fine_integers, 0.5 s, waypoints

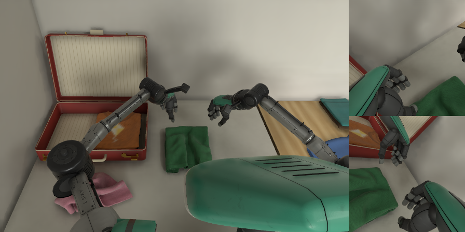R 676 -14 109, 8 6 -100, 77 64 10, 24, tips 15 28 124, 21 67 126, 4 66 125, -13 67 122, -27 69 110. L 709 150 99, -1 -25 -97, -100 6 0, 41, tips 15 -19 125, 21 -74 125, 4 -75 125, -13 -75 122, -28 -77 109. Base. Camera -91 137 769, 76 1 -65, 4 -100 4
67642,-1357,10926,13143,27999,1360,2365,1491,2760,12418,2096,6653,12558,408,6597,12505,-1255,6669,12154,-2712,6853,10957,70929,15031,9895,20231,-21403,2622,4050,1487,-1894,12457,2068,-7425,12500,428,-7463,12523,-1268,-7457,12169,-2751,-7713,10894,0,0,0

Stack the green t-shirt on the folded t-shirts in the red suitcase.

67050,-9045,10748,14473,27306,1349,2404,1467,2708,12464,2094,6656,12556,410,6600,12502,-1251,6646,12151,-2709,6806,10958,71763,7057,9848,19142,-22262,2407,4075,1474,-1906,12457,2065,-7406,12497,430,-7469,12519,-1243,-7413,12191,-2749,-7717,10891,97,1205,864
